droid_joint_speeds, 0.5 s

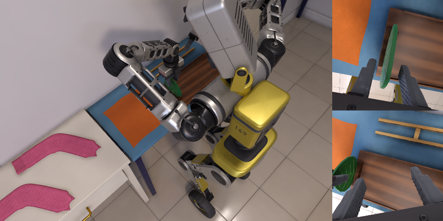R joints 99 58 -81 128 -88 78 -133, 393 -143 1011, 32 29 -90, 45 -89 -13, 70. L joints 124 10 -122 111 116 -58 82, 348 15 912, 0 0 -100, -2 -100 0, 36. Torso joints 359. Base. Camera -206 489 1796, 43 -32 -84, -69 -72 -8

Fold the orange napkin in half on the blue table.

[0.06, -0.18, -0.05, -0.03, -0.07, 0.15, 0.79, 0.36, 0.17, 0.17, 0.15, 0.00, 0.18, -0.24, -0.28, 0.67, 0.001, 0.000, 0.000, 0.000]
